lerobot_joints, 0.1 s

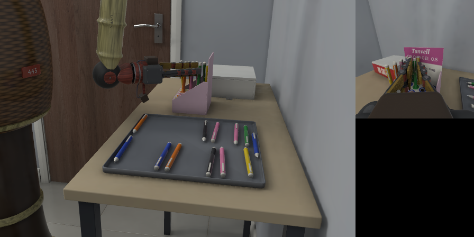R joints -26 47 68 72 -20 -96 -1, 527 351 126, 69 72 -2, 72 -69 -2, 14. Torso joints 420. Base. Camera 893 -656 347, -36 87 -34, 92 39 2
{"j1.pos": -26.3, "j2.pos": 47.4, "j3.pos": 68.1, "j4.pos": 72.1, "j5.pos": -19.9, "j6.pos": -96.4, "j7.pos": -1.3, "grip.pos": 11, "t1.pos": 419.8, "forward.pos": 0.0, "left.pos": 0.0, "turn_left.pos": 0.0}

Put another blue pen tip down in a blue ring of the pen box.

{"j1.pos": -25.6, "j2.pos": 46.0, "j3.pos": 69.1, "j4.pos": 74.1, "j5.pos": -19.3, "j6.pos": -97.0, "j7.pos": -0.3, "grip.pos": 11, "t1.pos": 419.8, "forward.pos": -0.2, "left.pos": 0.2, "turn_left.pos": 0.0}
